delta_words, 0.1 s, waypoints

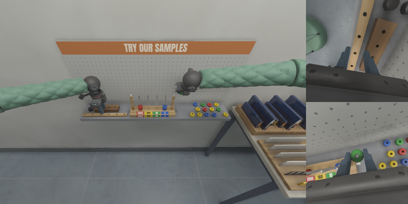R 183 504 611, 0 82 57, 100 0 0, 31. L -332 613 557, 1 100 0, 0 0 100, 34. Base. Head 0 44. Camera 674, 0 70 72, 100 0 0

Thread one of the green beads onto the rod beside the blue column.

R left 62 up 32 near 19 tipaway 0 close 7 L down 1 tipaway 0 B500500500 E501500
